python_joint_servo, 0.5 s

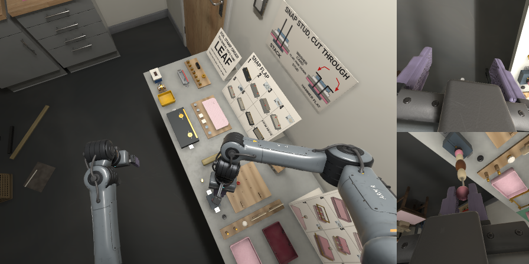R joints 42 31 -83 98 -78 -24 171, 255 -102 218, -31 10 -95, -34 -94 1, 19. L joints -2 0 3 102 -2 -100 -1, 420 261 264, 0 0 -100, 0 -100 0, 94. Torso joints 755. Base. Camera 215 -9 1042, 36 -6 -93, -17 -99 0
right.servo_j([0.736, 0.537, -1.451, 1.710, -1.368, -0.414, 2.979])
right.gripper.move(0.019)
left.servo_j([-0.035, -0.008, 0.050, 1.787, -0.040, -1.752, -0.011])
left.gripper.move(0.094)
torso.move(0.755)
base.move(0.000, 0.000, 0.000)

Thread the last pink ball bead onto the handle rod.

right.servo_j([0.747, 0.530, -1.494, 1.719, -1.337, -0.412, 2.999])
right.gripper.move(0.000)
left.servo_j([-0.036, -0.009, 0.051, 1.785, -0.040, -1.749, -0.011])
torso.move(0.756)
